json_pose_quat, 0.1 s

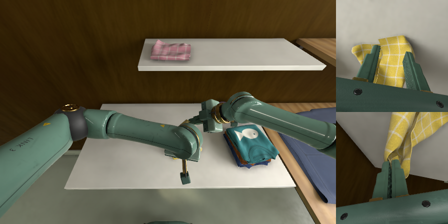R 482 -99 946, 33 58 -75, -91 0 -41, 3. L 365 -51 877, 23 -4 -97, 20 98 0, 37. Base. Head 0 48. Camera 141 0 1383, 67 0 -74, 0 -100 0
{"right": {"position": [0.482, -0.099, 0.946], "rotation": [0.349, -0.705, 0.613, 0.070], "gripper": 0.003}, "left": {"position": [0.365, -0.051, 0.877], "rotation": [0.117, 0.102, 0.988, -0.010], "gripper": 0.037}, "base": [0.000, 0.000, 0.000], "head": [0.002, 0.836]}

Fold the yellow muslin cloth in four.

{"right": {"position": [0.489, -0.099, 0.939], "rotation": [0.353, -0.706, 0.611, 0.065], "gripper": 0.000}, "left": {"position": [0.360, -0.070, 0.862], "rotation": [0.113, 0.033, 0.993, -0.003]}}
